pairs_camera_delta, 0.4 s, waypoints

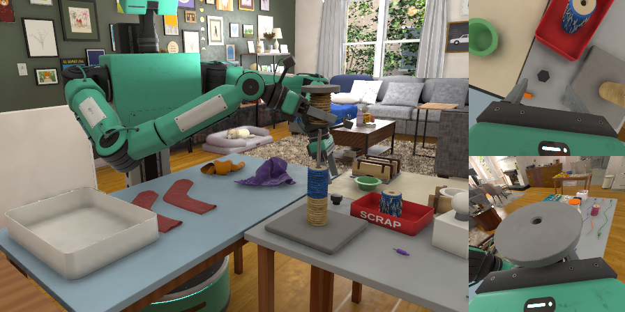R 234 -99 891, 94 34 6, -3 27 -96, 52. L 300 62 1112, 30 95 12, -46 25 -85, 79. Base. Camera 1098, -3 -96 -26

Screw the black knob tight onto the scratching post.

R: position x=+2 y=+61 z=+17 grip=-10 | L: position x=+18 y=+35 z=+10 rotation rx=+3.7 ry=-25.2 rz=+9.0 grip=-24 | base forward=+0 left=+0 turn_left=+0.0
